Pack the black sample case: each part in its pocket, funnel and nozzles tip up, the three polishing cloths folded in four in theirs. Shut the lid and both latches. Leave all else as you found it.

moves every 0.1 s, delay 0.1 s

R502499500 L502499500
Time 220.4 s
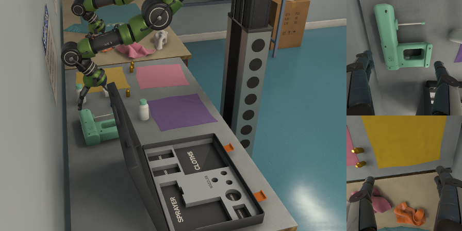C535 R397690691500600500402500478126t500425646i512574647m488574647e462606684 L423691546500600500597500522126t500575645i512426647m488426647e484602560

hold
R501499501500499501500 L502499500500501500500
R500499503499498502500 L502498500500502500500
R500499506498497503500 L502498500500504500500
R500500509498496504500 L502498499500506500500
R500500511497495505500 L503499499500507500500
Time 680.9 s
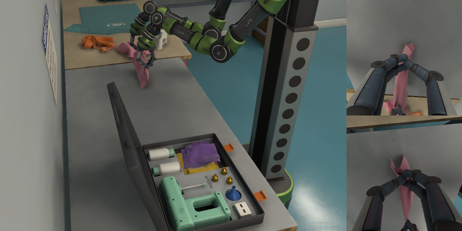C535 R452696693499600500596501529000t500496641i512506644m488499644e550669688 L466696644499600500404499471000t500507642i512499645m488500644e555657605

R521518505499500504500 L521518505499500504500
R521518505499500504500 L521518505499500504500
R521518505499500504500 L521518505499500504500
R521517505499500505500 L521517504499500504500
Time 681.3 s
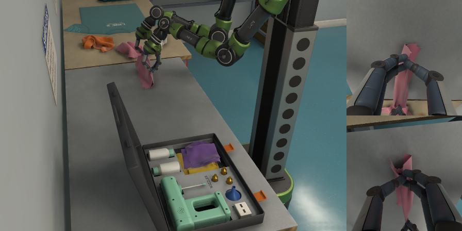C535 R458702695495600499596505529000t500496641i512506644m488499644e559671687 L472702646495600499404495471000t500507642i512499645m488500644e562660603

R522517505499500504500 L522517505499500504500
R523516505499500504500 L523517504499500504500
R523516505499500504500 L523516505499500504500
R523515505499500504500 L523515505499500504500
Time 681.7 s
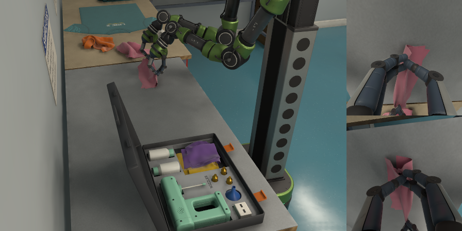C535 R464707696491600497595510529000t500496641i512506644m488499644e569672686 L478708648491600497405490471000t500507642i512499645m488500644e568663602

R523515506 L523515506499500503500
R524514505499500503500 L524515506499500503500
R524514506500500503500 L524514506499500503500
R524514505500500504500 L523514505499500503500
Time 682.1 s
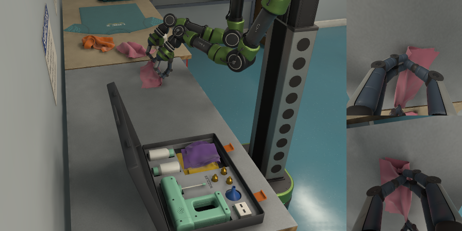C535 R471712698487599496595514529000t500496641i512506644m488499644e578672684 L485713650487599496405486471000t500507642i512499645m488500644e574666600

R522513505 L522513505500500503500
R520512505499500503500 L520512504500500503500
R517510504 L517510504
R513507503t500514492 L513507502
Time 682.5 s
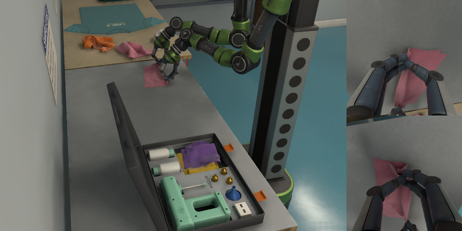C535 R478717700484599495594517529000t500498640i512503643m488498644e586672681 L492717652484599495406483472000t500507642i512499645m488500644e579667598

R509505501500500501500 L509505502500500501500
R505502501500500501500 L506502501
hold
hold
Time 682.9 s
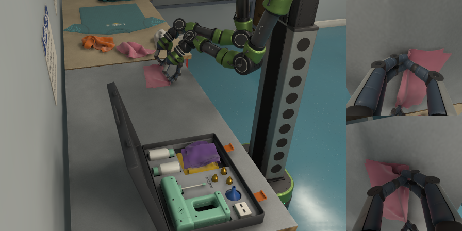C535 R481719701482598495594519529000t500498640i512502643m488498644e589671680 L495719653482598495406482472000t500507642i512499645m488500644e581668597

hold
Ri500490495m500485492 L501500499m500514492
Rt500506497i500497498m500494496 Lt500491495i500507495m500505496
Rt500490503i500510502m500511501 Lt500505501i500491500m500490501
Rt500479505i500519504m500519502 Lt500516504i500480502m500479503
Rt500479505i500518503m500520502 Lt500518504i500478502m500478502
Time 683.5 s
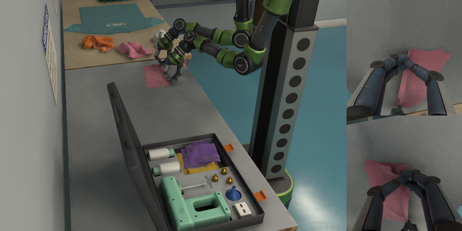C535 R481719701482598495594519529000t500497641i512505643m488501645e589671680 L495719653482598495406481472000t500507641i512497644m488497644e581668597

Rm500517502 Lt500513503i500484502m500485502
Lt500505501i500493501
hold
hold
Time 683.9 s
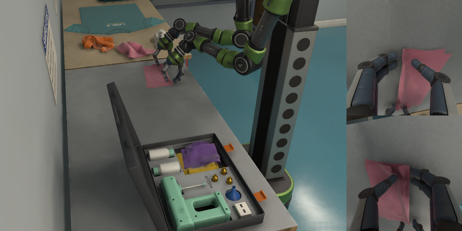C535 R481719701482598495594519529028t500476645i512522646m488521647e589671680 L495719653482598495406482472030t500524646i512477647m488477647e581668597

hold
R504498500 L503498500i500501500
R507496501 L506496501
R509492501 L509492502
R510487502 L510487502
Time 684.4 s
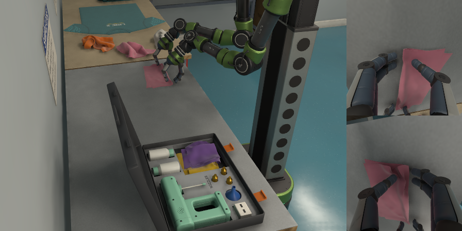C535 R482719702482598495594519529030t500476646i512523647m488523647e590671680 L496719653482598495406481472030t500524646i512477647m488477647e581668597

R507481501 L508481501
R504477500 L504477500
R501474499 L501474499
R498473499 L498473499
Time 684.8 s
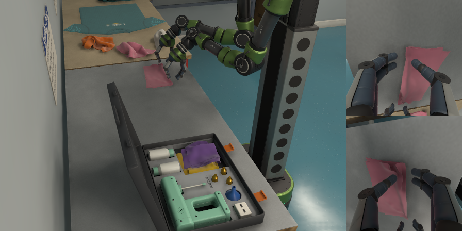C535 R484714702482598495594519529030t500476646i512523647m488523647e591671679 L498714654482598495406481472030t500524646i512477647m488477647e582668597

R498473499 L498473498
R498474498 L498474498
R499478499 L499479498
R499484499 L499484499
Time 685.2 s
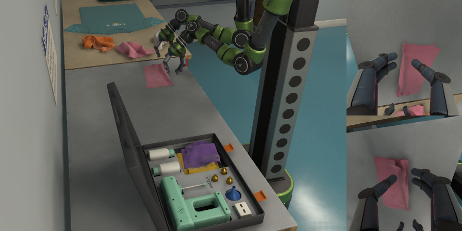C535 R483706702482598495594519529030t500476646i512523647m488523647e589671680 L497706653482598495406481472030t500524646i512477647m488477647e581668598

R500490499 L500490499
hold
hold
hold
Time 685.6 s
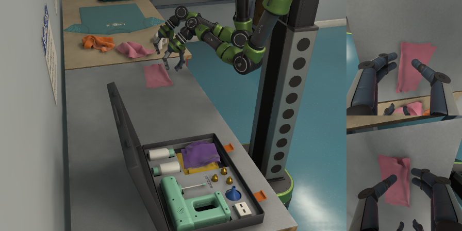C535 R483702702482598495594519529030t500476646i512523647m488523647e588671680 L497702653482598495406482472030t500524646i512477647m488477647e580668598

hold
R501499499t500496500i500504500m500504500 L501500499500498500500t500503500i500496500m500497500
R501500499501498500500t500488500i500512500m500512500 L501500499501497500500t500512500i500488500m500488500
R502500498501496501500 L501499498503494501500
R502501497502494501500 L501499497505492501500
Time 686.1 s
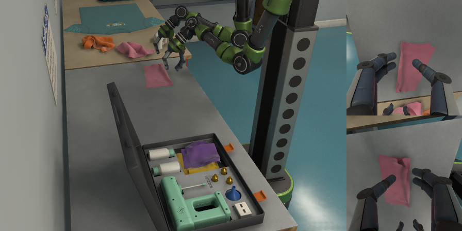C535 R483702702482598495594519529038t500472646i512527647m488527647e588671680 L497702653482598495406482470038t500528646i512473647m488473647e580668599

R503501496502492501500 L500499495507488500500
R503501495503491501500 L499499494509485500500
R504502495503489502500i500501500 L498499494510482500500
R504502495504487502500 L498500493511480500500
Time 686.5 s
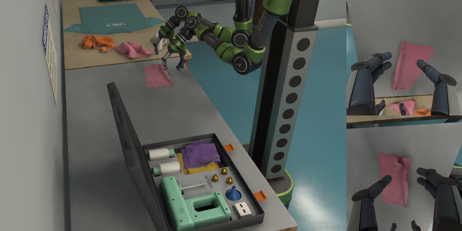C535 R483702701481598496591519537053t500464646i512534647m488535647e588671680 L497702652482598500410484459054t500536646i512465647m488465647e580668598

R504503495504486502500 L497500493512479500500
R504503494504485502500 L496500494513479500500
R504503494504485502500 L495500494513479500500
R504503494504485502500 L495501494513479500500
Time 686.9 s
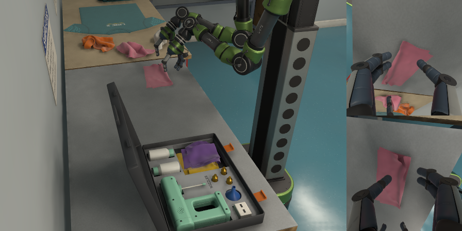C535 R484703699480598497584519550054t500464646i512535647m488535647e589671680 L495702651481598509422490438054t500536646i512465647m488465647e579668597

R504503494504485502500 L495501494512478500500
R504503494504485502500 L495501494512478500500
R504503494504485502500 L494500495512478500500
R504503494504485502500 L494500496512478500500
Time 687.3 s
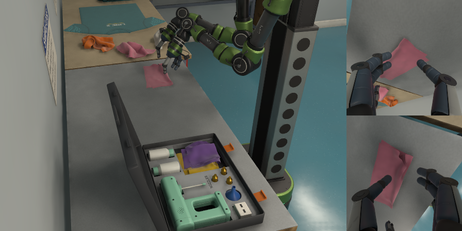C535 R485705698478598498574518565054t500464646i512535647m488535647e589671679 L493702649478596517439500421054t500536646i512465647m488465647e579668597

R504502494504485502500 L494501496512478500500
R504502494504485502500 L494501496512478500500
R504502494504485502500 L494501496513479500500
R504503494505485502500 L494501497512479500500
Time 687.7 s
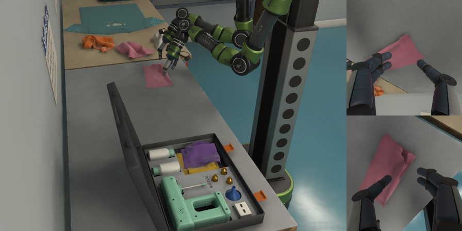C535 R486706696476597499562516577054t500464646i512535647m488535647e589671679 L491703648472593524460512409054t500536646i512465647m488465647e577668596

R504503494505485502500 L494501497512478500500
R505503494504486502500 L493501497512478500500
R504503494504486502500 L493501497512478500500
R504503494504485502500 L492501498512478500500
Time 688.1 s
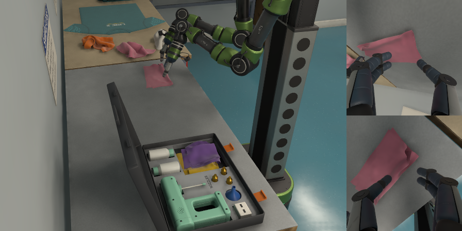C535 R487707694474597500548513587054t500464646i512535647m488535647e589671679 L489703648466589529483524405054t500536646i512465647m488465647e577667596

R504503494504485502500 L492502498511478499500
R504502494504485502500 L491502499511478499500
R504503494504485502500 L492502500511478499500
R504503494504485502500 L492501500511477499500
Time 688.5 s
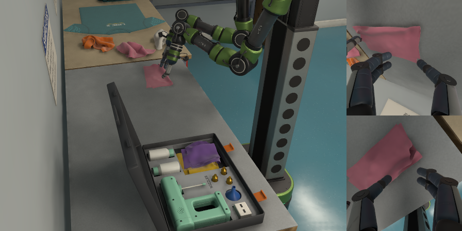C535 R488708693472596499533510594054t500464646i512535647m488535647e589671680 L485704647459586531506536407054t500536646i512465647m488465647e575667596

R505503494504485502500 L491501500511477499500
R505502494504485502500 L491500500511477499500
R504502494505485502500 L491501500510478499500
R504503494505485502500 L491501501510478499500
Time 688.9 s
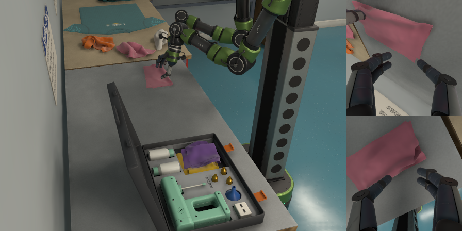C535 R489709691470595499517507598054t500464646i512535647m488535647e589671680 L482704648452582530529547417054t500536646i512465647m488465647e573666596

R504503494504486502500 L491501502510477499500
R504503495504486502500 L491500502510477498500
R504503495504485502500 L492500502510477498500
R504503494504485502500 L492500501510477498500
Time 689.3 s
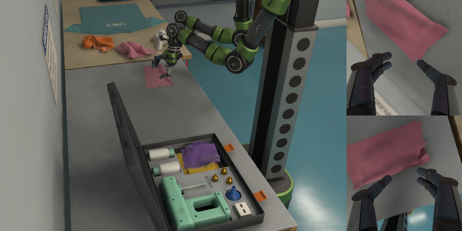C535 R490710689468595499501502600054t500464646i512535647m488535647e589671680 L479705648446580526549555432054t500536646i512465647m488465647e571665597

R504503494504485502500 L493500501510477497500
R504502494504486501500 L493499502509478497500
R503501496503490501500 L495499501506484498500
hold
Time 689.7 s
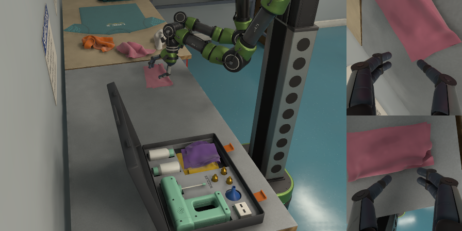C535 R491711688466594497484497599054t500464646i512535647m488535647e589671681 L476705649442579520565560453054t500536646i512465647m488465647e568664598

hold
hold
hold
L501499500
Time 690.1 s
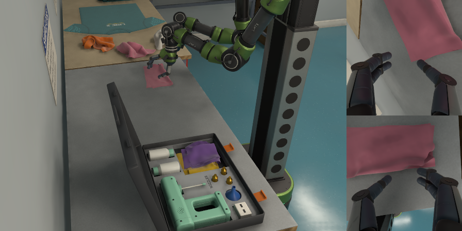C535 R491712687466594497480496598054t500464646i512535647m488535647e588671681 L475705649441579517569560460054t500536646i512465647m488465647e567664599

R501500499501499500500 L500499500501499500500
R502501498501496501500 L498499501503493499500
R503501497502493501500 L496499501506486498500
R503501496502492501500 L494498502507481497500
R503501496503492501500 L494499503508478496500
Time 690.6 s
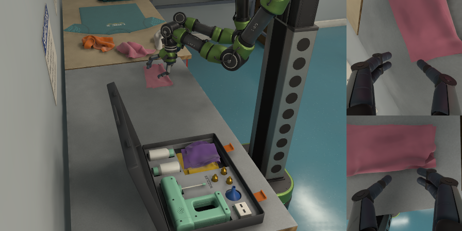C535 R491712687465594497475494597054t500464646i512535647m488535647e588671681 L474705649441579515573561468054t500536646i512465647m488465647e566663599

R502501497502494501500 L493498503508477495500
R502501498502495501500 L493499503509477495500
L493498503509477495500
L494499504509477495500
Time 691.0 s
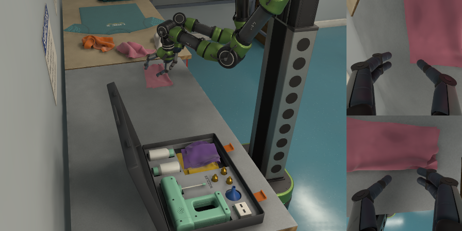C535 R492713686464593497469492595054t500464646i512535647m488535647e588671681 L471705650442581507581559493054t500536646i512465647m488465647e562661601

L493498505508477495500
L494499506508477494500
L494498507508478494500
L494499507508478494500
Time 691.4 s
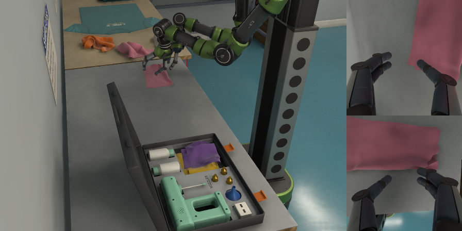C535 R492713686464593497468491594054t500464646i512535647m488535647e589671681 L469705652446584500582553520054t500536646i512465647m488465647e558659603

L494499508508477494500
L494498508508477494500
L494499508508477494500
L494498509508477494500
